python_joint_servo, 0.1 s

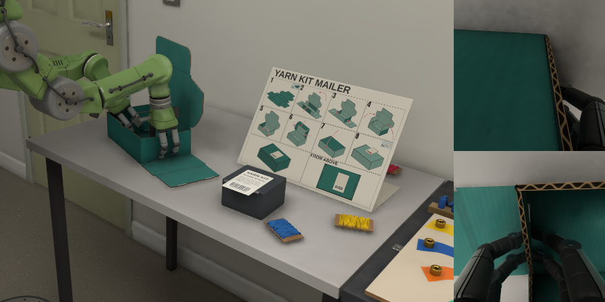R joints -14 10 16 72 142 113 68, 531 -92 19, 10 1 -99, 3 100 1, 0, tips 18 -6 145, 18 8 146, -18 7 143, -18 -7 143. L joints -8 -16 33 77 157 77 77, 538 137 17, 49 -4 -87, 1 100 -4, 27, tips 18 21 131, 18 -23 131, -18 -21 130, -18 33 146. Torso joints 773. Base. Camera -150 -1330 642, 54 74 -40, 82 -57 5
right.servo_j([-0.239, 0.175, 0.285, 1.255, 2.472, 1.979, 1.187])
right.gripper.move(0.000)
right.move_thumb(0.018, -0.006, 0.145)
right.move_index(0.018, 0.008, 0.146)
right.move_middle(-0.018, 0.007, 0.143)
right.move_ring(-0.018, -0.007, 0.143)
left.servo_j([-0.144, -0.281, 0.579, 1.347, 2.734, 1.345, 1.338])
left.gripper.move(0.027)
left.move_thumb(0.018, 0.021, 0.131)
left.move_index(0.018, -0.023, 0.131)
left.move_middle(-0.018, -0.021, 0.130)
left.move_ring(-0.018, 0.033, 0.146)
torso.move(0.773)
base.move(0.000, 0.000, 0.000)

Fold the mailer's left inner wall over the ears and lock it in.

right.servo_j([-0.239, 0.192, 0.259, 1.222, 2.486, 1.944, 1.205])
right.move_thumb(0.018, 0.006, 0.139)
right.move_index(0.018, -0.001, 0.144)
right.move_middle(-0.018, -0.005, 0.139)
right.move_ring(-0.018, 0.005, 0.139)
left.servo_j([-0.144, -0.265, 0.532, 1.317, 2.761, 1.248, 1.369])
left.gripper.move(0.026)
left.move_thumb(0.018, 0.020, 0.131)
left.move_index(0.018, -0.022, 0.131)
left.move_ring(-0.018, 0.032, 0.146)
torso.move(0.770)
